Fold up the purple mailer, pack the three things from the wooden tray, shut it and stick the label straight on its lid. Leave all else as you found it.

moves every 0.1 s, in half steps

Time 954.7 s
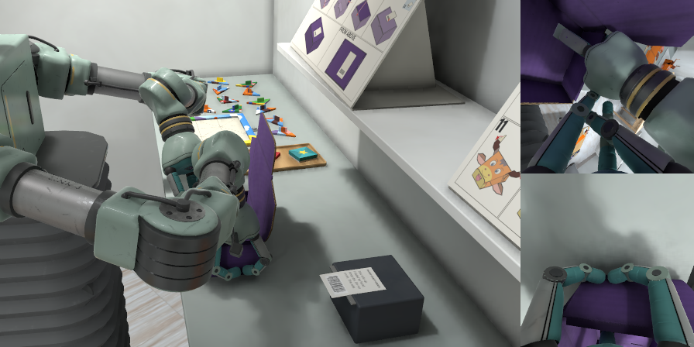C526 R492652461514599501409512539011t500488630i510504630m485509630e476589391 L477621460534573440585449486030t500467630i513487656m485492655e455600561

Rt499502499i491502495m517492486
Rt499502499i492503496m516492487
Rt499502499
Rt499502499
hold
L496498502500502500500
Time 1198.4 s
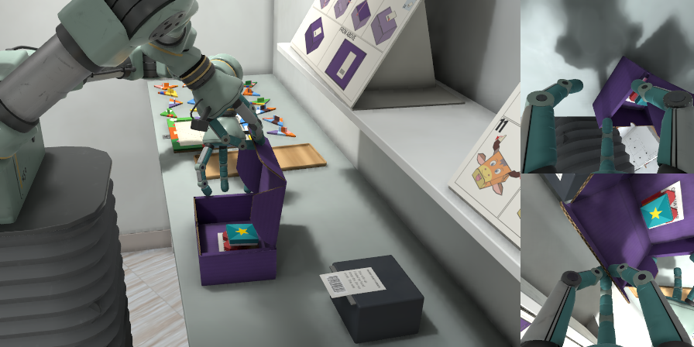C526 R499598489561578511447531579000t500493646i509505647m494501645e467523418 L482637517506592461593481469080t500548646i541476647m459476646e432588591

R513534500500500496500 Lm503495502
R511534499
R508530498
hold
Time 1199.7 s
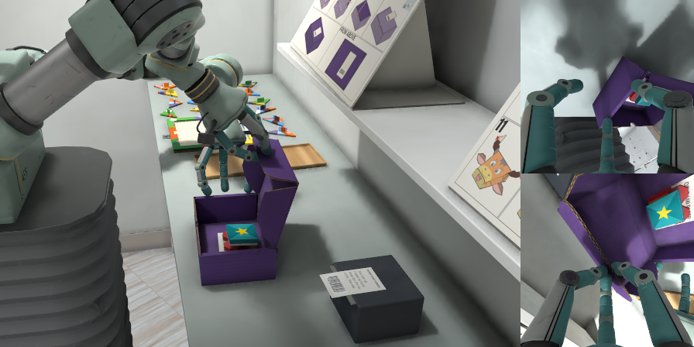C526 R502603489564576511448533579005t500491645i513507649m492502645e469526420 L482637517506592461593481469080t500548646i541476647m458476646e431588591

R505536497t500497502m497504502e513518512 Lm503494502
R501538497t500497502i495498497m498504502
R498536496t500496502i492497496m498504502
R497534495i489495495m498505502
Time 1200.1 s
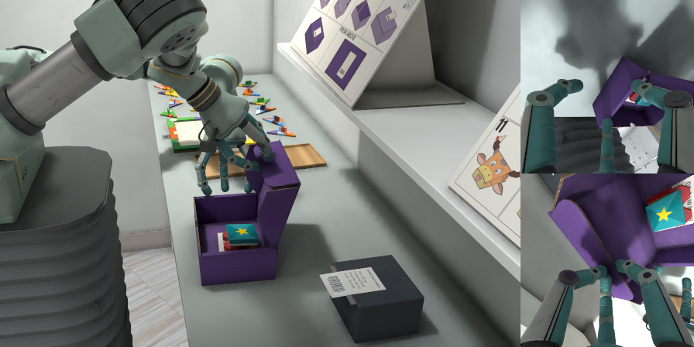C526 R502606490565575511448533579011t500491645i519510651m491502646e470527422 L482637517506592461593481469080t500548646i541476647m458476646e431588591

Rt500496503i486494493
R499522494t500496503i483492491m498506502
R499518494500502504500i481491490m498507502
Rt500495503i478489488m498507502
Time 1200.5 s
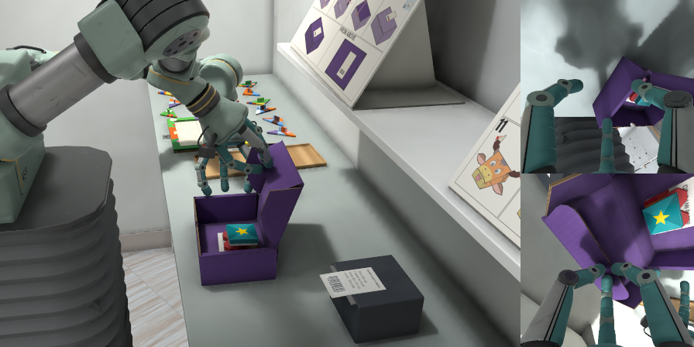C526 R501609489564576511448533579008t500487648i509506646m489506647e471529423 L482637517506592461593481469080t500548646i541476647m458476646e432588591

Ri484492491
hold
Rt500499500i501500501m501502501
Rt500501500i508504506
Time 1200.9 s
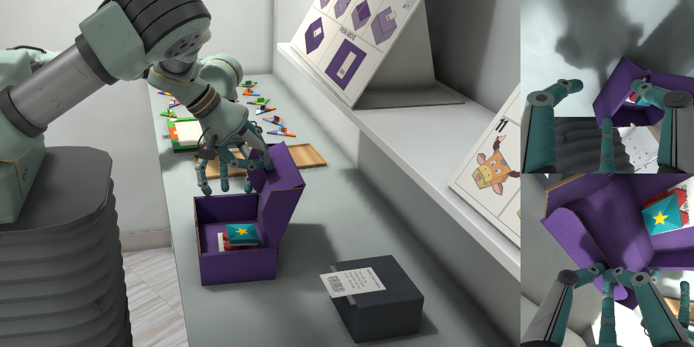C526 R501609489564576511448532579003t500486648i501501641m490508647e471529422 L482637517506592461593481469080t500548646i541476647m458476646e431588591

R501500497499500503500t500497499i513507506m497503501
R501486497497500515500t500490499i517510504m487507500
R501470497496500527500t500482499i521512502m476512500 Lt500501501
R496458497496500531500t500478499i530517501m472514498
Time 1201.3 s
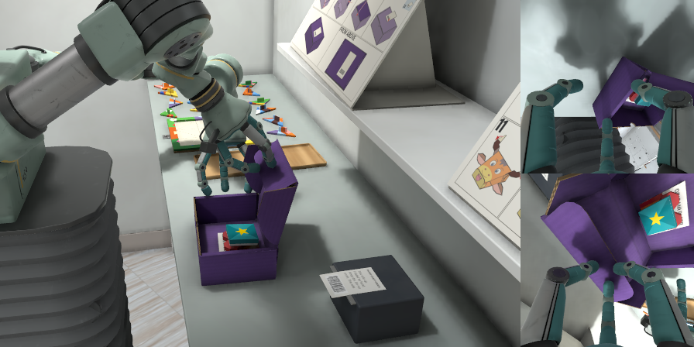C526 R501607489558581510446530579037t500473647i520512646m476516647e471529421 L482637517506592461593481469080t500548647i541476647m458476646e431588591

R492454497497500529500t500474499i536520498m476511499
R487454496497500524500t500475499i538521495m481509499
R484456495497500524500t500483500i531517494
R482454496496500527500t500492500i511506499m494503500
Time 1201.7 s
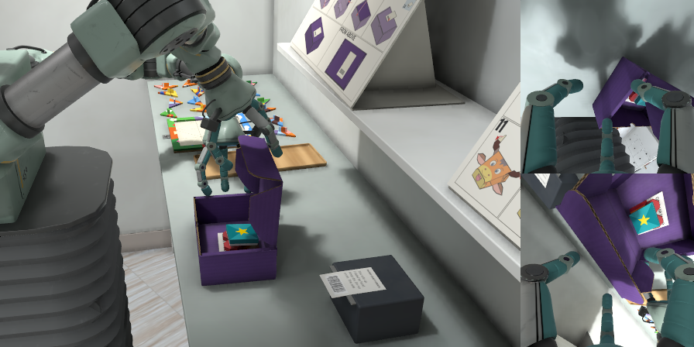C526 R499601489546588508442523578101t500446647i560534642m454527646e470527417 L482637517507592461593480469080t500547647i541476647m458476646e431588591

R482454496495500530500i494497503 Lt500502500
R485454497496500531500i488493504
R489456497496500531500i490494503
R496468497496500527500
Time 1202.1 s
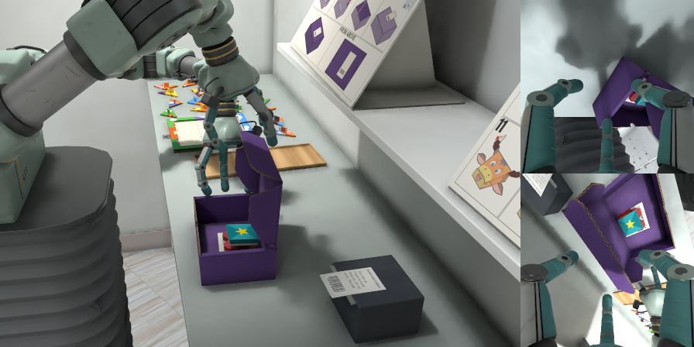C526 R497594488531595505439516578095t500445647i550528646m453527646e469525416 L482637517506592461593481469080t500548647i541476647m458476646e431588591

R504478498497498520500
R513490500497500517500
R521494501497500517500 Lt500501500
R525496501497500520500
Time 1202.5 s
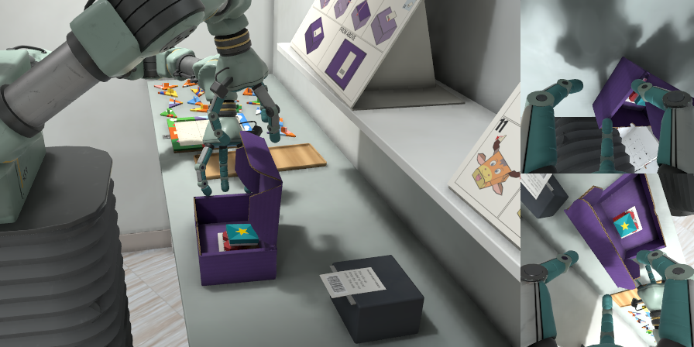C526 R498592489521598504438511577094t500445647i548527646m453527646e469526418 L482637517506592461593481469080t500548647i541476647m458476646e431588591

R526496502497500520500 Lt500501500
R521496503498500519500 Lt500501500m504495503
R518496500498500514500 Lt500501499
R511498499
